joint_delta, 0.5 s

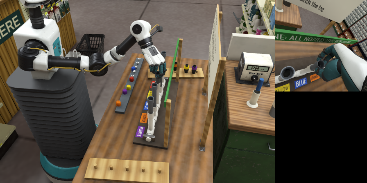R joints 77 -15 62 -38 -107 39, 659 -173 236, 2 0 -100, 70 -71 2, 16, tips 16 31 124, 25 63 125, 2 60 124, -10 43 56, -22 42 51. Torso joints 266. Base. Camera 710 -1073 906, -12 75 -65, 99 14 -3

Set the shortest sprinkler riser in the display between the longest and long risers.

R503498502497493498503t500497500i500502500m500502501r500500500l500499501 B500500500
